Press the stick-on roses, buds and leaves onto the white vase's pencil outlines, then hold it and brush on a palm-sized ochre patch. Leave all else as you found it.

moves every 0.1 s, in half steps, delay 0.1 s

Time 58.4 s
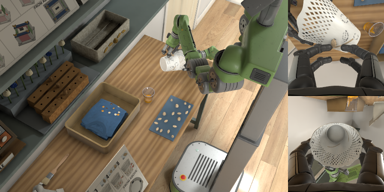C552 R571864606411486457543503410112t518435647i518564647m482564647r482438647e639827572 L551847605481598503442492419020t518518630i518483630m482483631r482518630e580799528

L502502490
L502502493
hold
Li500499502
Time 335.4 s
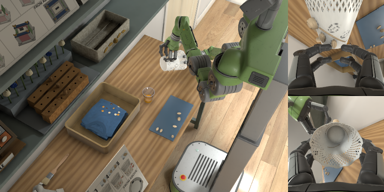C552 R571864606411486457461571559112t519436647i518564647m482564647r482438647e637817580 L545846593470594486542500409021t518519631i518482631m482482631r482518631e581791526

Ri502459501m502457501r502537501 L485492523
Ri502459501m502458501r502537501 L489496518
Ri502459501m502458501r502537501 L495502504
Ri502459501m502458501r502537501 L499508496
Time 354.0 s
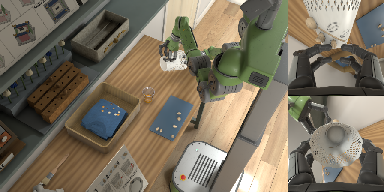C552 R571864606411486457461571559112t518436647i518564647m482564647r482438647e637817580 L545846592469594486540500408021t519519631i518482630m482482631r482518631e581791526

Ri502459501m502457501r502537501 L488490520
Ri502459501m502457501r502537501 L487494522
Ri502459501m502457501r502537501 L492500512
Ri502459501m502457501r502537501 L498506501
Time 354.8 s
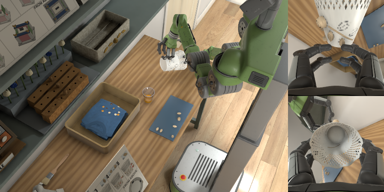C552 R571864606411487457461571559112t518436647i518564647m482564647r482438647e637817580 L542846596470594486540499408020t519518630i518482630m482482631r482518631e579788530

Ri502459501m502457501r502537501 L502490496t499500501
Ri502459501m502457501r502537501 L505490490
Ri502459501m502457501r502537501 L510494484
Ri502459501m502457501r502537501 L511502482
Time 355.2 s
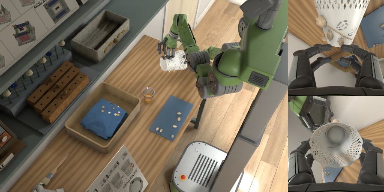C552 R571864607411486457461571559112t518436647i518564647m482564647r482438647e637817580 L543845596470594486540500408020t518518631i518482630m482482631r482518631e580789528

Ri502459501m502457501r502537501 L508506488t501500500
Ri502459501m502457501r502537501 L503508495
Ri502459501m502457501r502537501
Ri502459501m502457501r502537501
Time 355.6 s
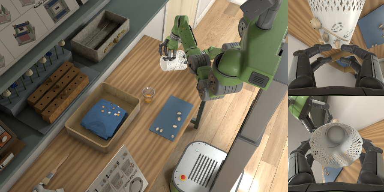C552 R571864606411486457461571559112t518436647i518564647m482564647r482438647e637817580 L544847594469594486540500408020t519518631i518482630m482482631r482518631e580790527

Ri502459501m502457501r502537501
Ri502459501m502457501r502537501 L500498497
Ri502459501m502457501r502537501
Ri502459501m502457501r502537501
Ri502459501m502457501r502537501 L502498499
Ri502459501m502457501r502537501 L498498501
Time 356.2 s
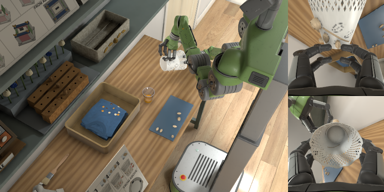C552 R571864606411486457461571559112t518436647i518564647m482564647r482438647e637817580 L544847594469594486540500408020t519518631i518482630m482482631r482518631e580790527

Ri502459501m502457501r502537501 L497498503
Ri502459501m502457501r502537501 L498498501
Ri502459501m502457501r502537501
Ri502459501m502457501r502537501
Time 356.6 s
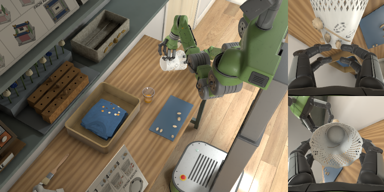C552 R571864607411486457461571559112t518436647i518564647m482564647r482438647e637817580 L544847595470594486540499408020t519518631i518482630m482482631r482518631e580789528

Ri502459501m502457501r502537501
Ri502459501m502457501r502537501
Ri502459501m502457501r502537501
Ri502459501m502457501r502537501
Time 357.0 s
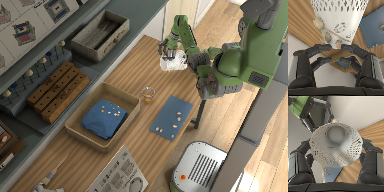C552 R571864606411486457461571559112t518436647i518564647m482564647r482438647e637817580 L544847595469594486540500408020t519518631i518482630m482482631r482518631e580789528

Ri502459501m502457501r502537501
Ri502459501m502457501r502537501 L500496494
Ri502459501m502457501r502537501 L504490492
Ri502459501m502457501r502537501 L506488482
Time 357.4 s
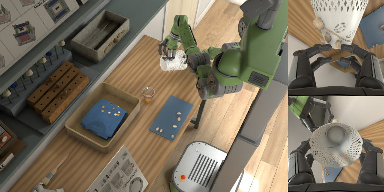C552 R571864607411486457461571559112t518436647i518564647m482564647r482438647e637817580 L544846595469594486540500408020t519518631i518482630m482482631r482518631e580789528

Ri502459501m502457501r502537501 L509490471
Ri502459501m502457501r502537501 L508496469
Ri502459501m502457501r502537501 L504502481
Ri502459501m502457501r502537501 L501506492
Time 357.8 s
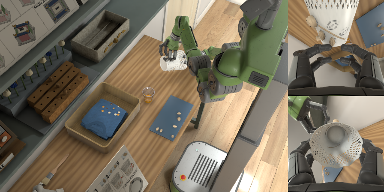C552 R571864606411486457461571559112t518436647i518564647m482564647r482438647e637817580 L545845591469594487540500408020t519518631i518482630m482482631r482518631e581791524

Ri502459501m502457501r502537501 L500508497
Ri502459501m502457501r502537501 L502506499
Ri502459501m502457501r502537501
Ri502459501m502457501r502537501 L502498496
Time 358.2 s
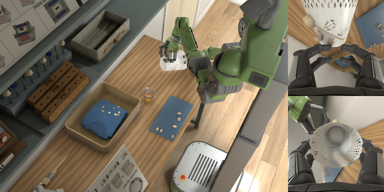C552 R571864607411486457461571559112t518436647i518564647m482564647r482438647e637817580 L545846591469594486540500408020t519518631i518483630m482482631r482518631e581792524

Ri502459501m502457501r502537501 L502490496
Ri502459501m502457501r502537501 L500490503
Ri502459501m502457501r502537501 L498494513
Ri502459501m502457501r502537501 L496502514
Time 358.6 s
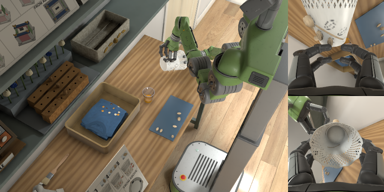C552 R571864606411486457461571559112t518436647i518564647m482564647r482438647e637817580 L545845592470594486540500408020t519518631i518482630m482482631r482518631e581790525

Ri502459501m502457501r502537501 L498506507
Ri502459501m502457501r502537501 L500508500
Ri502459501m502457501r502537501 Le502514499
Ri502459501m502457501r502537501
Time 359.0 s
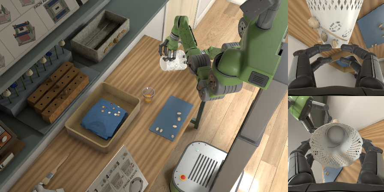C552 R571864607411486457461571559112t518436647i518564647m482564647r482438647e637817580 L544847594470594486540499408020t519518631i518482630m482482631r482518631e581791526

Ri502459501m502457501r502537501
Ri502459501m502457501r502537501
Ri502459501m502457501r502537501 L502500496
Ri502459501m502457501r502537501
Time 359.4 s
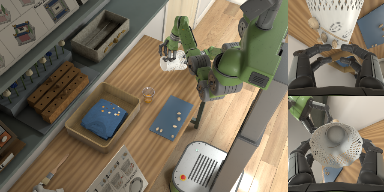C552 R571864606411486457461571559112t518436647i518564647m482564647r482438647e637817580 L544847593469594486540500408020t519518631i518482630m482482631r482518631e581791526

Ri502459501m502457501r502537501
Ri502459501m502457501r502537501 L502496496
Ri502459501m502457501r502537501 L504496492
Ri502459501m502457501r502537501 L505496490
Ri502459501m502457501r502537501
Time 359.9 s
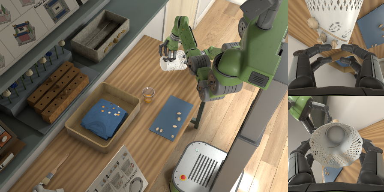C552 R571864606411486457461571559112t518436647i518564647m482564647r482438647e637817580 L545847593469594486540500408020t519518631i518482630m482482631r482518631e581791526

Ri502459501m502457501r502537501
Ri502459501m502457501r502537501
Ri502459501m502457501r502537501
Ri502459501m502457501r502537501
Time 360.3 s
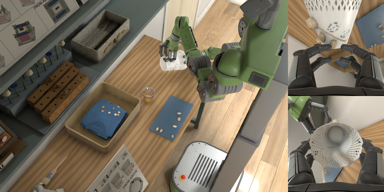C552 R571864606411486457461571559112t518436647i518564647m482564647r482438647e637817580 L545846593469594486540500408020t519518631i518482630m482482631r482518631e581791526

Ri502459501m502457501r502537501
Ri502459501m502457501r502537501
Ri502459501m502457501r502537501
Ri502459501m502457501r502537501 L500496497
Ri502459501m502457501r502537501 L498492501
Ri502459501m502457501r502537501 L495490510
Ri502459501m502457501r502537501 L488490520
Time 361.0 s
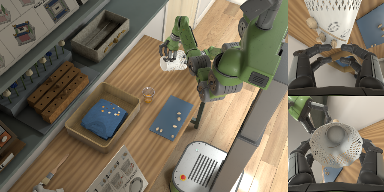C552 R571864606411486457461571559112t518436647i518564647m482564647r482438647e637817580 L545846593470594486540500408020t519518631i518482630m482482631r482518631e581790527

Ri502459501m502457501r502537501 L487492522
Ri502459501m502457501r502537501 L491500511
Ri502459501m502457501r502537501 L498506501
Ri502459501m502457501r502537501 L502508496
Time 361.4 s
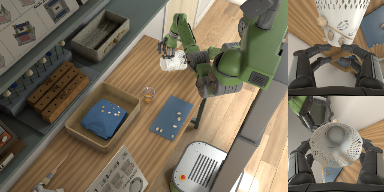C552 R571864607411486457461571559112t518436647i518564647m482564647r482438647e637817580 L542846597470594486540499408020t519518631i518482630m482482631r482518631e579788530

Ri502459501m502457501r502537501
Ri502459501m502457501r502537501 L502504496
Ri502459501m502457501r502537501 L502498496
Ri502458501m502457501r502537501 L502492496t499500501
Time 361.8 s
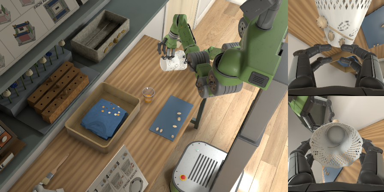C552 R571864606410487458462571559112t518436647i518564647m482564647r482438647e637817580 L542846597470594486540500408020t519518630i518482630m482482631r482518631e579788530

Ri502459501m502457501r502537501 L505490490
Ri502459501m502457501r502537501 L510494484
Ri502459501m502457501r502537501 L510502481
Ri502459501m501457501r502537501 L507506486
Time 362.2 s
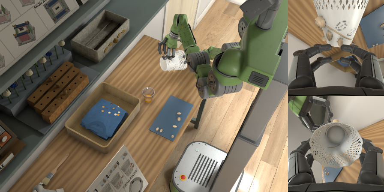C552 R571864607411486457461571559112t518436647i518564647m482564647r482438647e637817580 L544845595470594486540500408020t518518631i518482630m482482631r482518631e580790528

Ri501459501m501457501r502537501 L503508495t501500500
Ri501459501m501457501r502537501
Ri501459501m501457501r501537501
Ri501459501m501457501r501537501
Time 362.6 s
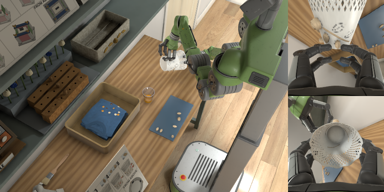C552 R571864606411486457461571559112t518436647i518564647m482564647r482438647e637817580 L544847595469594486540500408020t519518631i518482630m482482631r482518631e580790528

Ri501459501m501457501r501537501
Ri501459501m501457501r501537501
Ri501459501m501457501r501537501
Ri501459501m501457501r501537501
Ri501459501m501457501r501537501
Ri501459501m501457501r501537501 L500498500
Ri501459501m501457501r501537501 L498498501
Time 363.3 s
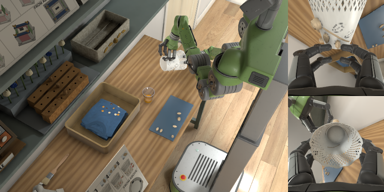C552 R571864606411486457461571559112t518436647i518564647m482564647r482438647e637817580 L544847595469594486540500408020t519518631i518482630m482482631r482518631e580790528

Ri501459501m501457501r501537501 L498498501
Ri501459501m501457501r501537501
Ri501459501m501457501r501537501
Ri501459501m501457501r501537501 L500496497
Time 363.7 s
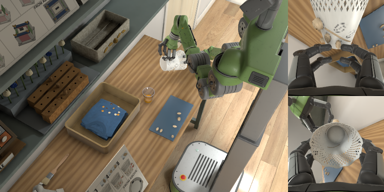C552 R571864607411486457461571559112t518436647i518564647m482564647r482438647e637817580 L544847595470594486540500408020t519518631i518482630m482482631r482518631e580790528

Ri501459501m501457501r501537501
Ri501459501m501457501r501537501
Ri501459501m501457501r501537501
Ri501459501m501457501r501537501
Ri501459501m501457501r501537501 L502498496
Ri501459501m501457501r501537501 L502494493
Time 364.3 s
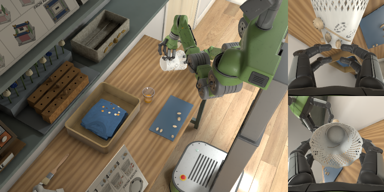C552 R571864607411486457461571559112t518436647i518564647m482564647r482438647e637817580 L543846596469594486540500408020t519518631i518482630m482482631r482518631e580789529

Ri501459501m501457501r501537501 L504490489
Ri501459501m501457501r501537501 L508490478
Ri501459501m501457501r501537501 L511494467
Ri501459501m501457501r501537501 L509498474
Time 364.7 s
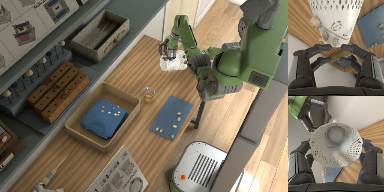C552 R571864607411486457461571559112t518436647i518564647m482564647r482438647e637817580 L544845593469594486540500408020t519518631i518482630m482482631r482518631e580790527

Ri501459501m501457501r501537501 L505502488
Ri501459501m501457501r501537501 L502506496500500500500
Ri501459501m501457501r501537501 L500508497
Ri501459501m501457501r501537501 L500506497
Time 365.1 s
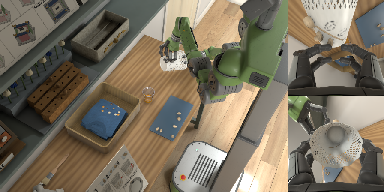C552 R571864606411486457461571559112t518436647i518564647m482564647r482438647e637817580 L545846591469594487540500408020t519518631i518482630m482482631r482518631e581792524

Ri501459501m501457501r501537501 L500502497
Ri501459501m501457501r501537501 L500494497
Ri501459501m501457501r501537501 L502488499
Ri501459501m501457501r501537501 L498490507i500499502
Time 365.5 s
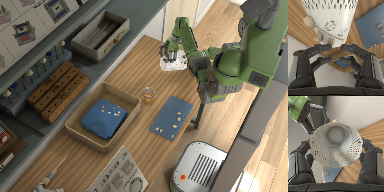C552 R571864607411486457461571559112t518436647i518564647m482564647r482438647e637817580 L545846591470594487540500408020t519518631i518482630m482482631r482518631e581792524

Ri501459501m501457501r501537501 L497496515i500500501
Ri501459501m501457501r501537501 L498506513
Ri501459501m501457501r501537501 L501510504
Ri501459501m501457501r501537501 L502508496
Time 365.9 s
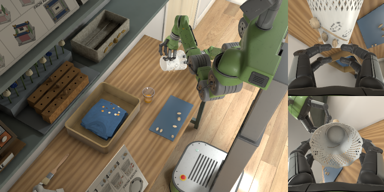C552 R571864607411486457461571559112t518436647i518564647m482564647r482438647e637817580 L544846594470594486540500408020t519518631i518482631m482482631r482518631e581790527

Ri501459501m501457501r501537501
Ri501459501m501457501r501537501
Ri501459501m501457501r501537501
Ri501459501m501457501r501537501
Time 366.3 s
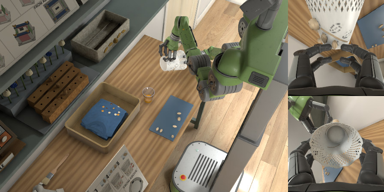C552 R571864606411486457461571559112t518436647i518564647m482564647r482438647e637817580 L545847594469594487540500408020t519518631i518482631m482482631r482518631e581791526

Ri501459501m501457501r501537501
Ri501459501m501457501r501537501 L502498496
Ri501459501m501457501r501537501 L502498493
Ri501459501m501457501r501537501 L502496490
Ri501459501m501457501r501537501 L502496490
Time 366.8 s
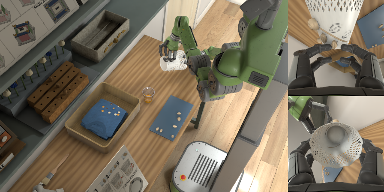C552 R571864607411486457461571559112t518436647i518564647m482564647r482438647e637817580 L545847593470594486540500408020t519518631i518482631m482482631r482518631e581791526

Ri501459501m501457501r501537501 Li500500499
Ri501459501m501457501r501537501
Ri501459501m501457501r501537501 L502498496
Ri501459501m501457501r501537501
Ri501459501m501457501r501537501
Ri501459501m501457501r501537501
Ri501459501m501457501r501537501 Li500502499
Ri501459501m501457501r501537501
Ri501459501m501457501r501537501
Ri501459501m501457501r501537501 L502498496
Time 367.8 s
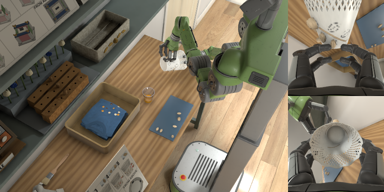C552 R571864606411486457461571559112t518435647i518563647m482564647r482438647e637817580 L545846592469594486540500408021t519518631i518481631m482482631r482518631e581791525

Ri501459501m501457501r501537501 Li500502499
Ri501459501m501457501r501537501
Ri501459501m501457501r501537501 L502496496i500503499
Ri501459501m501457501r501537501
Ri501459501m501457501r501537501 L499498498
Ri501459501m501457501r501537501 L498502501i500499501
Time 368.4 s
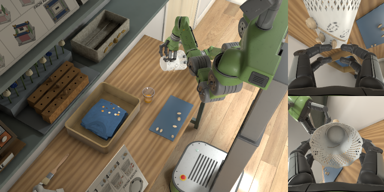C552 R571864606411486457461571559112t518436647i518564647m482564647r482438647e637817580 L545846592469594486540500408019t519518631i518484630m482482631r482518631e581791525

Ri501459501m501457501r501537501
Ri501459501m501457501r501537501
Ri501459501m501457501r501537501 L502496496i500499500
Ri501459501m501457501r501537501 L502496493
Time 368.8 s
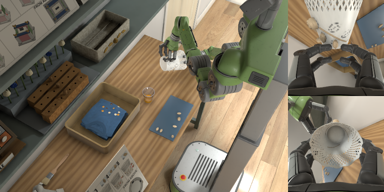C552 R571864607411486457461571559112t518436647i518564647m482564647r482438647e637817580 L545847593470594486540500408020t519518631i518482631m482482631r482518631e581791526

Ri501459501m501457501r501537501
Ri501459501m501457501r501537501
Ri501459501m501457501r501537501 L502498496
Ri501459501m501457501r501537501
Ri501459501m501457501r501537501
Ri501459501m501457501r501537501
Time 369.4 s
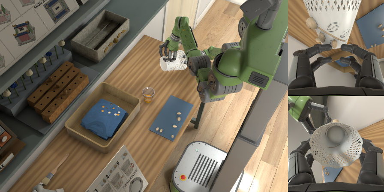C552 R571864606411486457461571559112t518436647i518564647m482564647r482438647e637817580 L545846592469594487540500408020t519518631i518482631m482482631r482518631e581791525

Ri501459501m501457501r501537501
Ri501459501m501457501r501537501
Ri501459501m501457501r501537501
Ri501459501m501457501r501537501 L500494500
Ri501459501m501457501r501537501 L498490504
Ri501459501m501457501r501537501 L492488512
L489492518
L490498513
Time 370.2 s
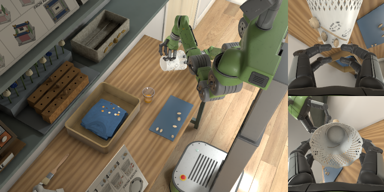C552 R571864606411486457461571559112t518436647i518564647m482564647r482438647e637817580 L544845594470594487540500408020t519518631i518482631m482482631r482518631e580790527

L495504504
L500508497
L502506496
Ri501458501m501457501r501537501 Le502510499
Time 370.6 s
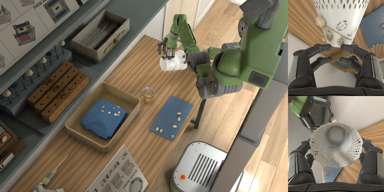C552 R571864607411486457461571559112t518436647i518564647m482564647r482438647e637817580 L543846596469594486540500408020t519518631i518482631m482482631r482518631e580788529

hold
L502496496t499500500
L503490495
Ri501459501m501457501r501537501 L508492488
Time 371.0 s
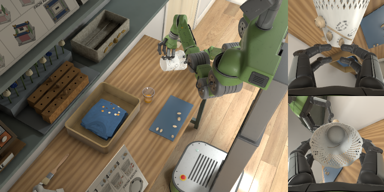C552 R571864607410486458461571559112t518436647i518564647m482564647r482438647e637817580 L543846596470594487540500408020t518518631i518482631m482482631r482518631e580789529

L510498484
L508506485
L504508492t501500500
hold
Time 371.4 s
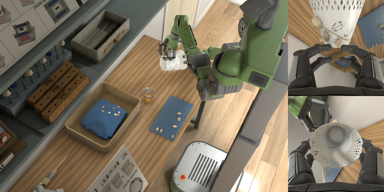C552 R571864606411486457461571559112t518436647i518564647m482564647r482438647e637817580 L544846594469594487540500408020t518518631i518482631m482482631r482518631e580790527

L500502500
hold
hold
hold
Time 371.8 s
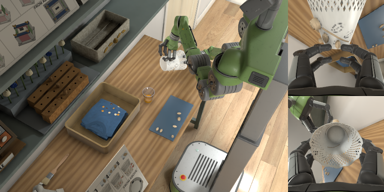C552 R571864607411486457461571559112t518436647i518564647m482564647r482438647e637817580 L544847594469594486540500408020t519518631i518482631m482482631r482518631e580790527

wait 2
L502498499
L498496501
L498496501
hold
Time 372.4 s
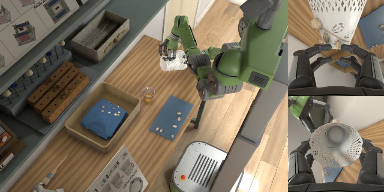C552 R571864606411486457461571559112t518436647i518564647m482564647r482438647e637817580 L544846595469594487540500408020t519518631i518482631m482482631r482518631e580790528

hold
hold
hold
hold
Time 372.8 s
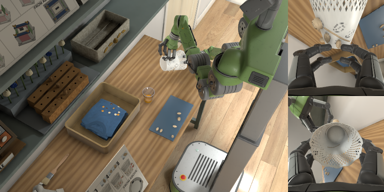C552 R571864606411486457461571559112t518436647i518564647m482564647r482438647e637817580 L544846595469594487540500408020t519518631i518482631m482482631r482518631e580790528

L503494495
L502490493
L497488503
L490492513
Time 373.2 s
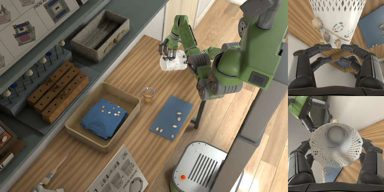C552 R571864607411486457461571559112t518436647i518564647m482564647r482438647e637817580 L544846595470594487540500408020t519518631i518482631m482482631r482518631e580789528

L492498512
L497504503
L500506497
L502506496
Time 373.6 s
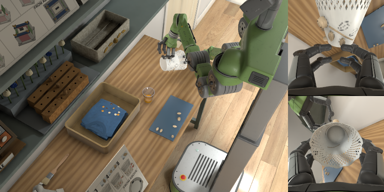C552 R571864607411486457461571559112t518436647i518564647m482564647r482438647e637817580 L543846597470594486540500408020t519518631i518482631m482482631r482518631e579788530

hold
hold
L502494496t499500501
L502490493
